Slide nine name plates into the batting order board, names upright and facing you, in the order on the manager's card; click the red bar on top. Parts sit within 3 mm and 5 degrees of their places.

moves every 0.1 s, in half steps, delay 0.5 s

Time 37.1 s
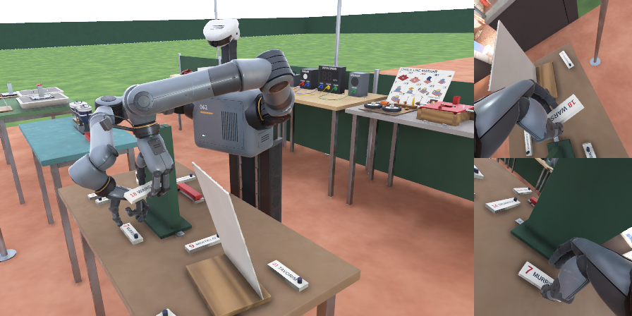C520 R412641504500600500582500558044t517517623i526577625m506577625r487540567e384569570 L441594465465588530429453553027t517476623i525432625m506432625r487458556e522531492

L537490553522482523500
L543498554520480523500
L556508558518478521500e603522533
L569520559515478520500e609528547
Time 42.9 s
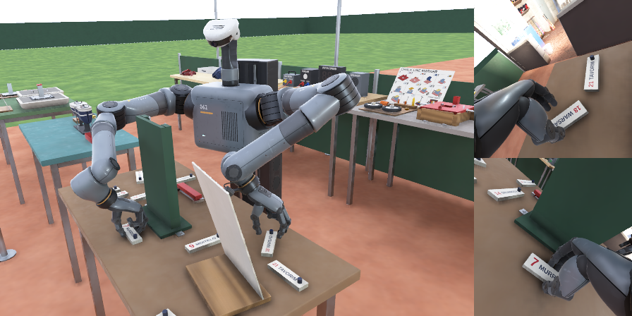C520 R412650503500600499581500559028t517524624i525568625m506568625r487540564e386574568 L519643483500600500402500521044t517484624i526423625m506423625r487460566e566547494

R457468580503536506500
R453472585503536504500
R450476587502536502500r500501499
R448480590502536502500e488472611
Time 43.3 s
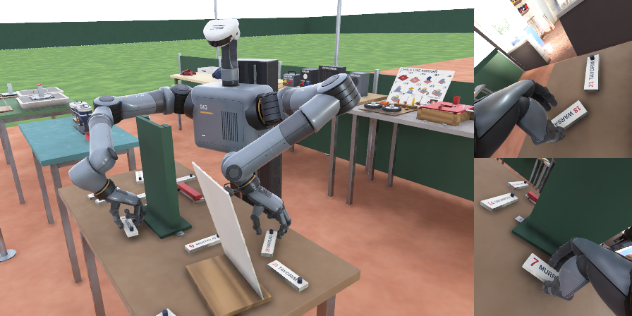C520 R409644508497600500588503548027t517524623i525568625m506568625r487540561e380569575 L519643483500600500402500521044t517484624i526423625m506423625r487460566e566547494

R448486590502536502500e500470608
R446488590502536500500r500501499e510472606
R444490590502536500500
R444492590502536500500
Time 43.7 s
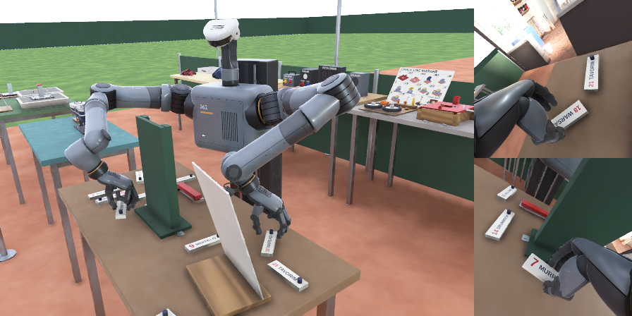C520 R399637525493600502597507522027t517524624i525567625m506568625r487540558e371560598 L519643483500600500402500521044t517484624i526423625m506423625r487460566e566547494

R446496590502538500500
R446500590500538500500
R444502590500536498500
R445506586500536498500
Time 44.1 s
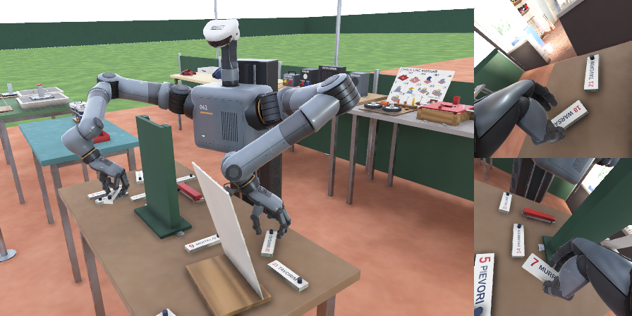C520 R387634545493600505600507494027t517524624i525567625m506568625r487541557e371554623 L519643483500600500402500521044t517484624i526423625m506423625r487460566e566548494

R449510582498536498500
R450512579498536500500
R452516577498536500500
R455522572496536499500
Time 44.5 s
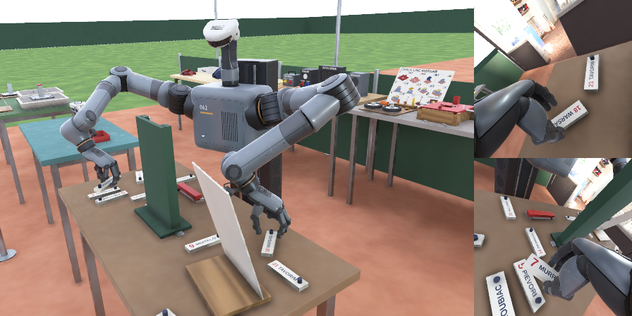C520 R375633565495600507593507465027t517524624i525567625m506568625r487542557e377551645 L519643483500600500402500521044t517484624i526423625m506423625r487460566e566548494

R460528563496536499500
R466532552496534501500
R476532538496528501500
R486528523496520501500
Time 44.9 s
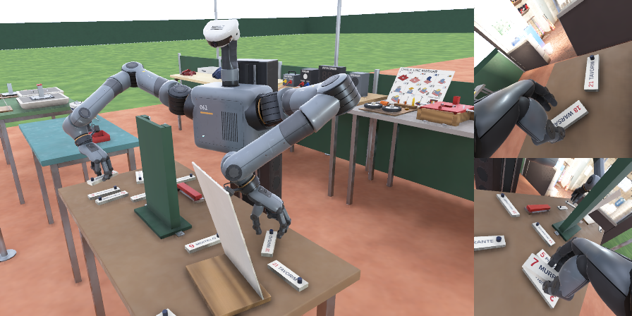C520 R363635583498600506580505441027t517524624i525567625m506568625r487542557e386548658 L519643483500600500402500521044t517484624i526423625m506423625r487460566e566548494

R492526512498514500500
R497522505498508502500
R500518502
R502516502500502500500t501510498i500495499m500495498r500501500
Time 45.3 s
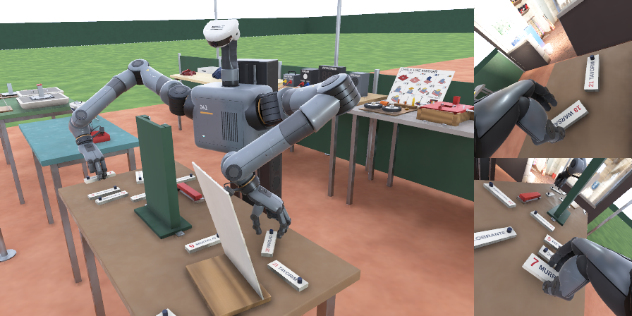C520 R354641597500600503561502421027t517524624i525567625m506568625r487542557e392547663 L519643483500600500402500521044t517484624i526423625m506423625r487460566e566548494

R500514500t500503500i500498500m500498500
R500510500t500499500i500501500m500501500r500499500
R500506500t500499500i500501500r500499500
Rt500499500i500502500m500502500
